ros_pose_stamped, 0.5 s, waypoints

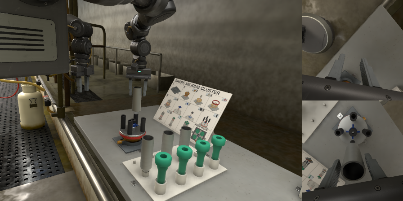R 597 -10 231, -1 0 -100, -59 80 1, 54. L 500 260 214, 0 0 -100, 99 11 0, 35. Base. Camera -111 -530 460, 81 51 -29, 55 -83 7
right_pose: {position: {x: 0.5968, y: -0.0097, z: 0.2308}, orientation: {x: 0.312, y: -0.950, z: -0.003, w: 0.004}}
right_gripper: {position: 0.0545}
left_pose: {position: {x: 0.4996, y: 0.2604, z: 0.2137}, orientation: {x: -0.668, y: -0.745, z: 0.000, w: 0.000}}
left_gripper: {position: 0.0350}
base: {forward: 0.0000, left: 0.0000, turn_left: 0.000}

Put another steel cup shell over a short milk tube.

right_pose: {position: {x: 0.5923, y: -0.0151, z: 0.2748}, orientation: {x: 0.304, y: -0.953, z: -0.003, w: 0.004}}
left_pose: {position: {x: 0.4997, y: 0.2605, z: 0.2140}, orientation: {x: -0.668, y: -0.745, z: 0.000, w: 0.000}}
base: {forward: -0.0001, left: 0.0000, turn_left: 0.000}
